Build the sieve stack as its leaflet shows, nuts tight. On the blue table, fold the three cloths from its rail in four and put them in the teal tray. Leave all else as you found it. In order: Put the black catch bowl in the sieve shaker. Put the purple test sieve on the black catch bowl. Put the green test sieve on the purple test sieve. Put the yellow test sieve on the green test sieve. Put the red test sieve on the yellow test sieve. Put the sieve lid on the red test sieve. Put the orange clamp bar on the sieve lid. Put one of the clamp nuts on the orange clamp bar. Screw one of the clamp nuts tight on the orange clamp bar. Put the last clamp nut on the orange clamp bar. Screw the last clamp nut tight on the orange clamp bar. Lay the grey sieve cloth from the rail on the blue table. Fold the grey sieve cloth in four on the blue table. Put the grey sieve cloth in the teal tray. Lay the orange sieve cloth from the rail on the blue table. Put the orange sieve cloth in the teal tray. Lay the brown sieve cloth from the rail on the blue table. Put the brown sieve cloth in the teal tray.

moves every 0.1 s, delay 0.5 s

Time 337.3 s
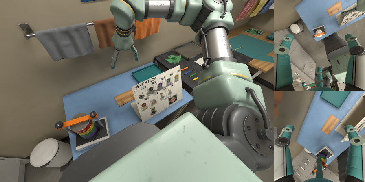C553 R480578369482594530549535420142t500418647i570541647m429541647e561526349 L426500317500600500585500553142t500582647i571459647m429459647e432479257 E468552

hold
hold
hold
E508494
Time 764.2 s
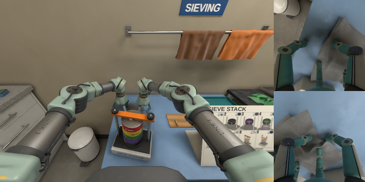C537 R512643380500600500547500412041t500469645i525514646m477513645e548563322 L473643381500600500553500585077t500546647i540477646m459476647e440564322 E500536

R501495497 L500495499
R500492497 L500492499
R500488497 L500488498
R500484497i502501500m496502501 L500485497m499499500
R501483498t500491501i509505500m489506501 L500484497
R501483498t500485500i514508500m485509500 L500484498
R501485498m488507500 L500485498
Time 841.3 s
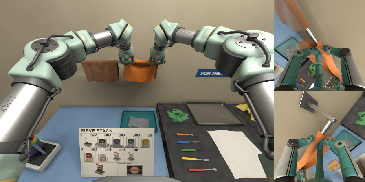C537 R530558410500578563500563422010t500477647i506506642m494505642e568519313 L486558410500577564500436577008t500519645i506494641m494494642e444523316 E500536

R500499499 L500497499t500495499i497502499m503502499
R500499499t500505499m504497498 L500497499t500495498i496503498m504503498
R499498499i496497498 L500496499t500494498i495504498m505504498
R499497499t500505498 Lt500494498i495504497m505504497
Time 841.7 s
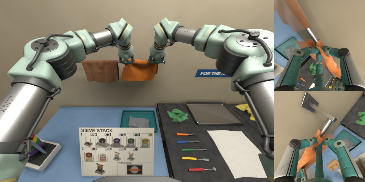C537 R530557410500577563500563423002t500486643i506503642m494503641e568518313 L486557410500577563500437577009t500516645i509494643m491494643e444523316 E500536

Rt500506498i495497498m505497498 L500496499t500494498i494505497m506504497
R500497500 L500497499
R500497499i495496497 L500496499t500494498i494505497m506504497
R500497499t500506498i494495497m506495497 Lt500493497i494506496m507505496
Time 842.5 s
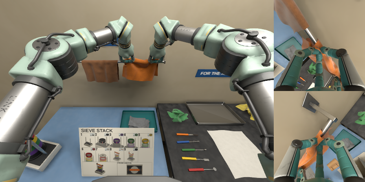C537 R530556410500578563500563422002t500488644i506504643m494505643e567518313 L486556410500578563500437578002t500511645i505495643m494496643e445522316 E500536

R500498499m508494496
L500498498t500493497m508505496
R500498498i492494496
R500498498m508494495
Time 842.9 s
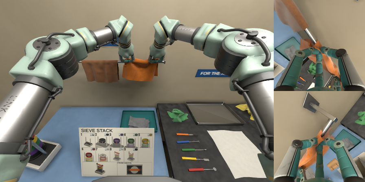C537 R530556410500578563500563422001t500489645i506505643m494505643e567518313 L486555410500577563500437577002t500511645i505495643m494496643e446522316 E500536

R500498498t500507496 L499499498t500492496i493506495
R500498498 L499498497
R500497497
Rt500508497 L499497497
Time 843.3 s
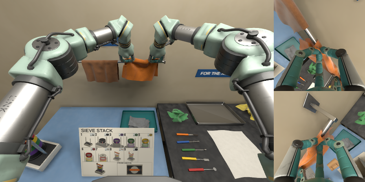C537 R530556410500578563500563422001t500489645i506504644m494505644e567518313 L486555410500577563500437577001t500511645i505495644m494496644e446522316 E500536

R500496496 L499497496
R500496495 L500495494
R500494494t500508496i491494495m509494495 L500495494
R499494494i491494494 L500494494
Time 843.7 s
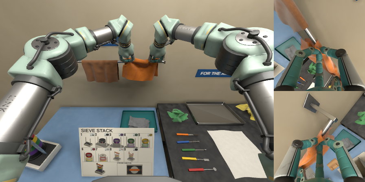C537 R530555409500578563500563422001t500489645i506504644m494504644e567517312 L486555410500577563500437577001t500511645i505495644m494496644e445522315 E500536

R499495495t500509496 L499496495m508506495
L499497496
hold
Ri490494494m510493494
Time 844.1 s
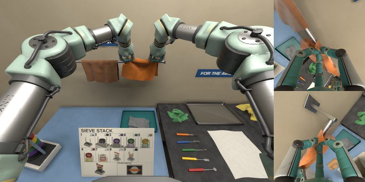C537 R530554408500578563500563422001t500489645i506504644m494504644e568517311 L486554409500577563500437577001t500511645i505495643m494496644e444521315 E500536

hold
hold
hold
hold
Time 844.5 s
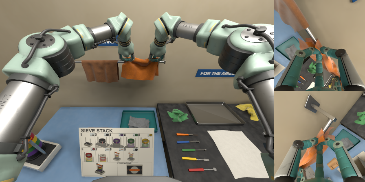C537 R530553408500578563500563422001t500489646i506504644m494504645e568516311 L486553408500577563500437577001t500511645i505496643m494496644e444520315 E500536

hold
hold
hold
hold
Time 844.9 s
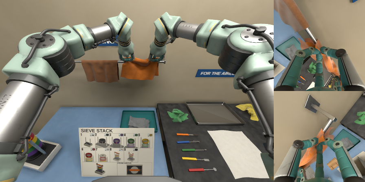C537 R530553408500578563500563422001t500489646i506504645m494504645e568516311 L486553408500577563500437577001t500511645i505496643m494496644e444520314 E500536

hold
hold
hold
hold
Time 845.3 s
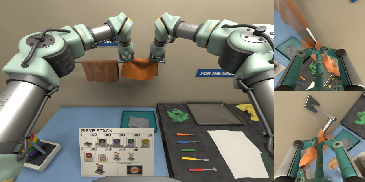C537 R530553408500578563500563422001t500489646i506504645m494504645e568516311 L486553408500577563500437577001t500511645i505496643m494496644e444520314 E500536

hold
hold
hold
hold
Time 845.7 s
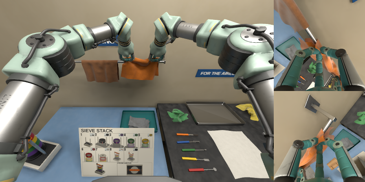C537 R530553408500578563500563422001t500489646i506504645m494504645e568516311 L486553408500577563500437577001t500511645i505496643m494496644e444520314 E500536

hold
R500496498501500500500t500511495i489493493m511492493 L499496497t500491496i491506495m509506494
R500493498502500500500t500511494i488492492m512492492 L499493498501500500500t500490495i490507494m510507493
R501489498503500500500t500512494 L499489498502500500500m511507493
R501487498503500500500i487492492m513492492 L499487498503500500500i490507493
R501483499504500500500 L498483498504500500500
R501480499504500500500 L498480499505500500500
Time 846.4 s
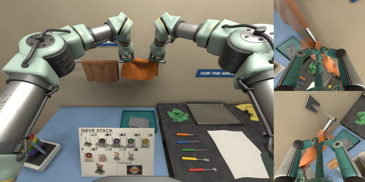C537 R530553408500578563500563422001t500489646i506504645m494504645e568516311 L486553408500577563500437577001t500511645i505496643m494496644e444520314 E500536

R501478499505500500500i487492491m513491491 L498478500505500500500
R501478499505500500500 L498478500505500500500
R501480499505501500500 L498480499505500500500
R502483499504501500500 L498483499504500500500
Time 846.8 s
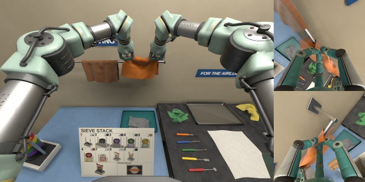C537 R530550408500576565500565424000t500489646i505504645m495504645e569514310 L486550408500576565500435576000t500511645i505496644m494496644e444518314 E500536

R501486499503500500500 L498487499503500500500
R500490499503500500500 L499489499
R500493499
L500496498501500500500
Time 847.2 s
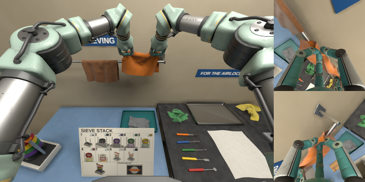C537 R530543409500572569500569428000t500489646i505504645m495504645e569512309 L485543409500572569500431572000t500511645i505496644m494496644e444516312 E500536

hold
L499499497
hold
hold
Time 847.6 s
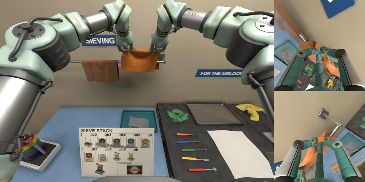C537 R531539409500569572500572431000t500489646i505504645m495504645e569510308 L485538410500570571500429570000t500511645i505496644m494496644e444514312 E500536

hold
hold
hold
R500501499 L500501499
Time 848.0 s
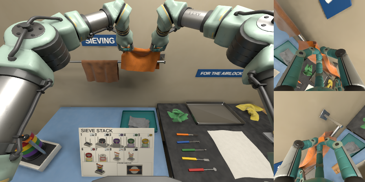C537 R531538409501569572500572431000t500489646i505504645m495504645e569510308 L485538410500569572501428569000t500511645i505496644m494496644e444514312 E500536

R500502501 L500503500
R500504503 L500505502
R500506505 L500507503
R500508506 L500510504
R500510507 L500512504
R499511505499500500500 L500513503
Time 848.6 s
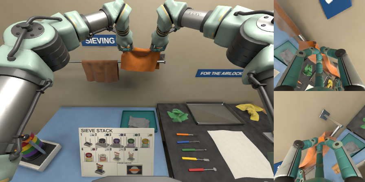C537 R531539410501569572500572431000t500489646i505504645m495504645e569511308 L485539410500569572500428569000t500511645i505496644m494496644e444515312 E500536

R499511503 L500512502500500499500
R500511500499500500500 L500512500499500499500
R500512499498500500500 L499512498498500500500
R500513498497500500500 L500513497497500500500
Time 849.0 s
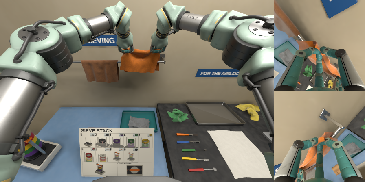C537 R531542412501569572500572431000t500489646i505504645m495504645e568513310 L485542412500569572501428569000t500511645i505496644m494496644e445517313 E500536

R500513498496500500500 L500513497496500500500
R500511498496500500500 L500511498496500500500
R500508498496500500500 L499508498496500500500
Rt500509495i491494494m509494494
